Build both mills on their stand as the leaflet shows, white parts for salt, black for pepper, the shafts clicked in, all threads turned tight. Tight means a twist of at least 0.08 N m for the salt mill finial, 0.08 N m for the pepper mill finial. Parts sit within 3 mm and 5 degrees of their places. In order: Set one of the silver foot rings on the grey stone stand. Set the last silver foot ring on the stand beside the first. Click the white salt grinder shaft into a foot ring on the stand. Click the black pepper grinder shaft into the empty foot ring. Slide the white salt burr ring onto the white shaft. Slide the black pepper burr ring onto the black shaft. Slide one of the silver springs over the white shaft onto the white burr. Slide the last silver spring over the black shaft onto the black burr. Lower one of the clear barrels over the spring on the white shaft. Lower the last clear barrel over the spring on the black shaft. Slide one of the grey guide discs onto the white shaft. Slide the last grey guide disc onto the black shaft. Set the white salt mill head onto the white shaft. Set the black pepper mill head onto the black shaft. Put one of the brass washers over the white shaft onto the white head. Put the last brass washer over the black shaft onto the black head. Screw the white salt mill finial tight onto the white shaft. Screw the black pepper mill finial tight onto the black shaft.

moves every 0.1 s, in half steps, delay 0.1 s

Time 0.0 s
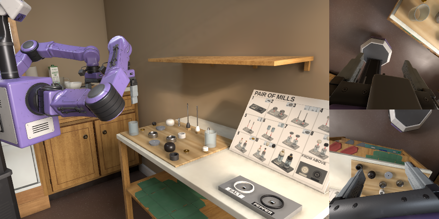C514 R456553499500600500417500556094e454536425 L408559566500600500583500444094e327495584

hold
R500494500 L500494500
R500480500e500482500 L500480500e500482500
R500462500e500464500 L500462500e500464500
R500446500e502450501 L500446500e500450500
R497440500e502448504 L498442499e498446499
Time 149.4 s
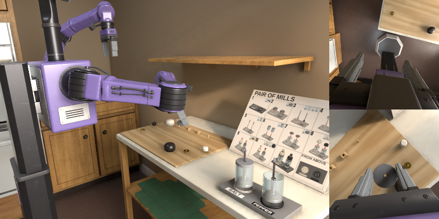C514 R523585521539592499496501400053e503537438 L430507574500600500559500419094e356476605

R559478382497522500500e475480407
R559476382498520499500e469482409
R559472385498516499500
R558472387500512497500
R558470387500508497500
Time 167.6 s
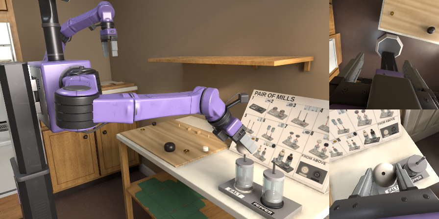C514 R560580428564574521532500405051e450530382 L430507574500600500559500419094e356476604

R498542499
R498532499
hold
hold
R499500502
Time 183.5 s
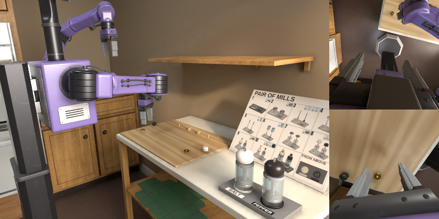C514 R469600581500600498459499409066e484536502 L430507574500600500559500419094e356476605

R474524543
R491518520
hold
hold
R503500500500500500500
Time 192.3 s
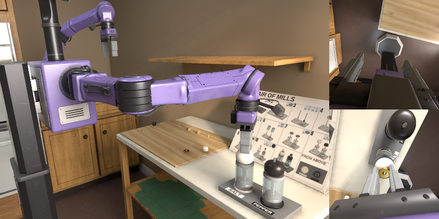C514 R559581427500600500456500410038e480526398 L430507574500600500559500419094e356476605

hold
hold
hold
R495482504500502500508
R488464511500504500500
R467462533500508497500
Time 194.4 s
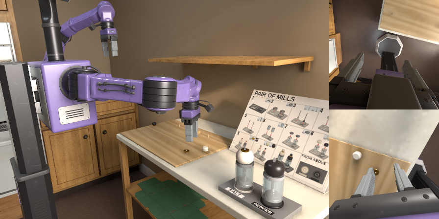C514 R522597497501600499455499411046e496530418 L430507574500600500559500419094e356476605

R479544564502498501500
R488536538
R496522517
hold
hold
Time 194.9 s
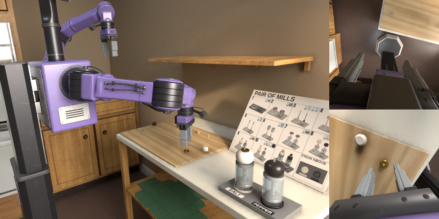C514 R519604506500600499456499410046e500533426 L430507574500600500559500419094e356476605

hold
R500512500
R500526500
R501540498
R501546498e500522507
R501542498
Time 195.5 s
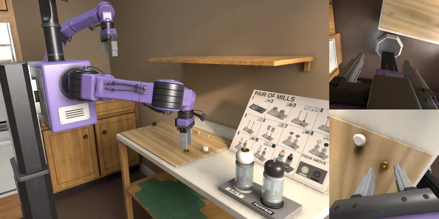C514 R519609506500600500456500410046e500535427 L430507574500600500559500419094e356476605

R500532500
R500516500
hold
hold
hold
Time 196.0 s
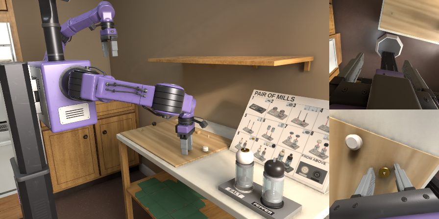C514 R519615506500600500456500410046e500537427 L430507574500600500559500419094e356476605

R500500500500500500466
hold
hold
hold
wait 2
R501478498
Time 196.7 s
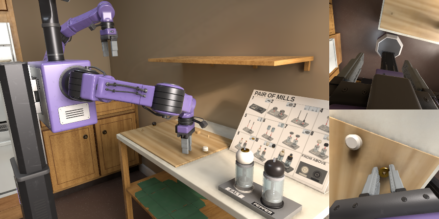C514 R519615506500600500456500410025e500537427 L430507574500600500559500419094e356476605

R506456492
R524438470
R542434441500498500500
R558432421
R566436410
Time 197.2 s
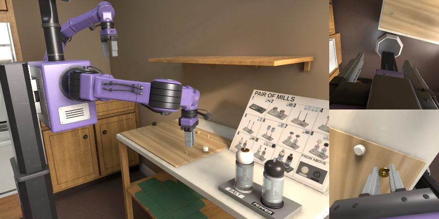C514 R526602497500600500457500410025e497531419 L430507574500600500559500419094e356476605

R570438405
R570442405
R570442405
R569442402499502502500
R568442401
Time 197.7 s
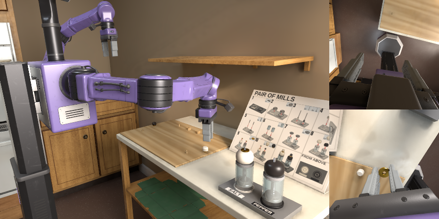C514 R542588475500600500456500410025e490527409 L430507574500600500559500419094e356476605

R567446398500502500500
R564450396
R561452393498502499500
R558456389
R555462387498502499500
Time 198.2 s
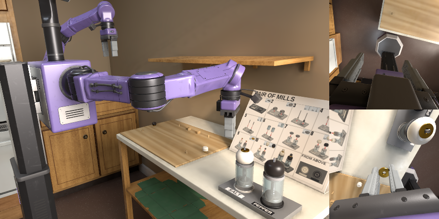C514 R556577450499600500455500411025e487525404 L430507574500600500559500419094e356476605

R551468382
R549476378
R546486376
R543496376
R537508384e509506511 Le502500501
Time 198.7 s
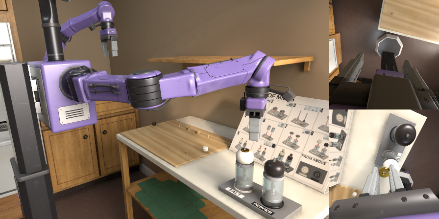C514 R568572422499600501455500411025e487524404 L430507574500600500559500419094e356476605

R532516395
R523526423497498498500
R515526452
R508520479
hold
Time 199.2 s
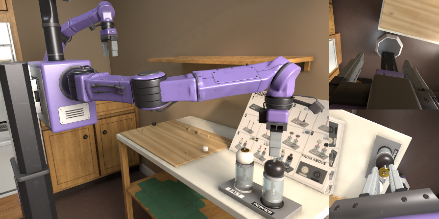C514 R573576406500600500455500410025e489526407 L430507574500600500559500419094e356476605

R500502500
hold
hold
R499506502
R499512502
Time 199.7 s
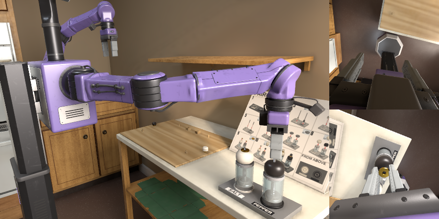C514 R573577406500600500455500410025e489526406 L430507574500600500559500419094e356476605

R499518502
R499518502
R500514500
hold
hold
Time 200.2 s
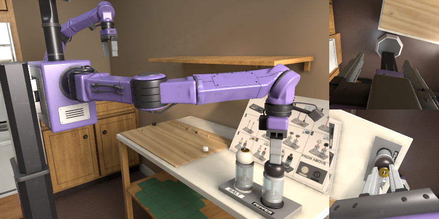C514 R573580406500600500455500410025e488526406 L430507574500600500559500419094e356476605

hold
R499504502
R499508502
hold
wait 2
R500502500500500500513
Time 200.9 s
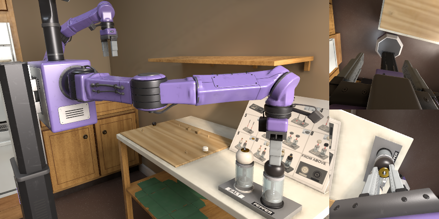C514 R572581406500600500456500410025e488527406 L430507574500600500559500419094e356476605

hold
hold
hold
R500498500
hold
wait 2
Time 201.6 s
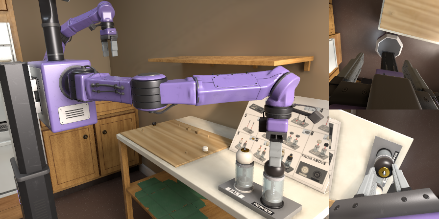C514 R572581406500600500455500410038e488527406 L430507574500600500559500419094e356476605

R499482502500500500508
R498462510
R489450536502500501500
R482450568502498504500
R472464595503496507500
R469480613503496507500
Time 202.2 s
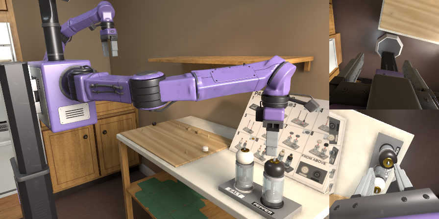C514 R570573414499600501456500410046e488525405 L430507574500600500559500419094e356476605

R467500619501496506500
R467512619502496504500
R466522618502494504500
R466530618502494504500
R467536616e516510519
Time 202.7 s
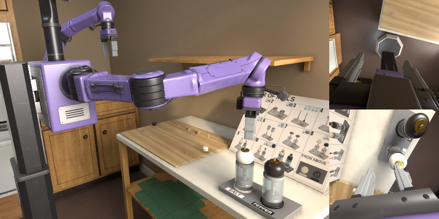C514 R562575443496600501460500408046e489525407 L430507574500600500559500419094e356476605

R465540615502496501500e518514523 Le500502497
R466544611502494501500
R466546611
R466548608500496500500
R464548607500496497500
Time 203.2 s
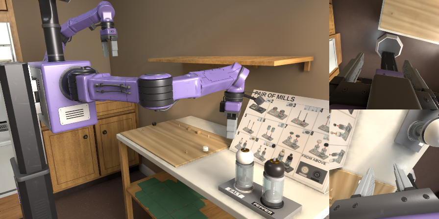C514 R555585469495600501463499407046e494527414 L430507574500600500559500419094e356477604

R462550606500494497500e522518542
R462550606501496496500
R462550606501496496500
R462548603
R462546596500498497500
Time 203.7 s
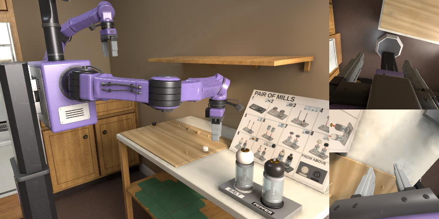C514 R547595491498600501466500406046e500531425 L430507574500600500559500419094e356476605

R467544582498498496500
R475536560e510522539
R485530536e504520522
R493518517501500498500e500512507
Re500502503
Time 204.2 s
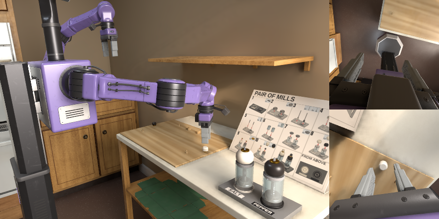C514 R541604507500600499467499406046e502535434 L430507574500600500559500419094e356476605

hold
hold
hold
R498512499
R498526499
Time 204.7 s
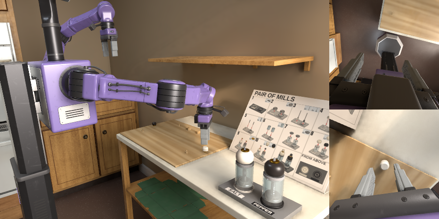C514 R541605507500600500467500406046e502535434 L430507574500600500559500419094e356476605

R498540499
R500546500
R500540500
R500532500
hold
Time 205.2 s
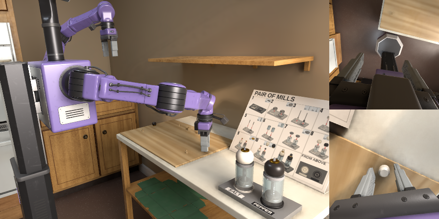C514 R540614507500600499467499405046e502538436 L430507574500600500559500419094e356476605

R500506500
hold
hold
R500500500500500500466
hold
hold
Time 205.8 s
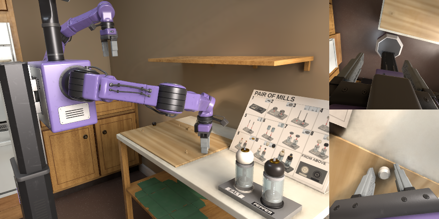C514 R541615507500600500467500405025e502538436 L430507574500600500559500419094e356476605

hold
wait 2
R501480496
R504462488
R510448461500502500500
R518450429e484480442
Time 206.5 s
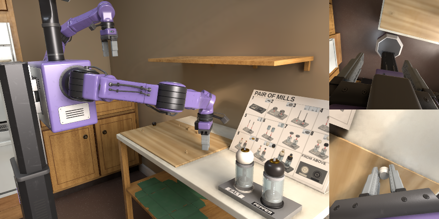C514 R541610504500600500467500406024e502535433 L430507574500600500559500419094e356476605

R524448404502504501500e476484427
R526448394
R526444391500504500500
R524440392497504500500
R525434395497504500500
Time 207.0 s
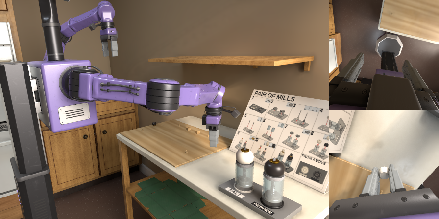C514 R547597481501600500464501407024e495530416 L430507574500600500559500419094e356476605

R524432397499504502500
R524432397500506500500
R523432394500506500500
R523434394500506500500
R522436393499506502500
